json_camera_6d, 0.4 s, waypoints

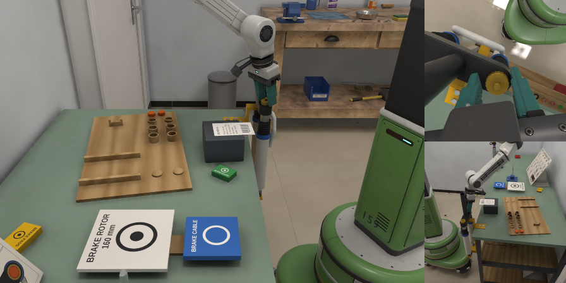R 173 -135 1149, 19 78 60, 56 42 -72, 41. Base. Camera 558, 0 -87 -49
{"arm": {"position": [0.173, -0.135, 1.149], "rotation": [0.809, -0.471, 0.352, 0.555, 0.416, -0.720], "gripper": 0.041}, "base": [0.000, 0.000, 0.000]}

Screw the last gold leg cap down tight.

{"arm": {"position": [0.172, -0.135, 1.150], "rotation": [0.468, -0.628, 0.622, 0.877, 0.243, -0.414], "gripper": 0.041}, "base": [0.000, 0.000, 0.000]}
